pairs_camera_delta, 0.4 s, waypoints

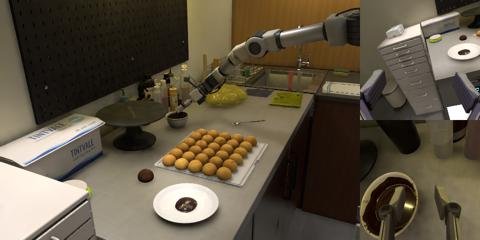R -2 -54 1635, -76 61 22, 19 -12 98, 45. L 281 162 527, -87 -6 49, 49 -2 87, 96. Camera 628, -4 -93 -38

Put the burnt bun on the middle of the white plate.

R: position x=+18 y=-45 z=-42 rotation rx=-0.7 ry=-0.5 rz=-0.4 | L: position x=+1 y=-1 z=+0
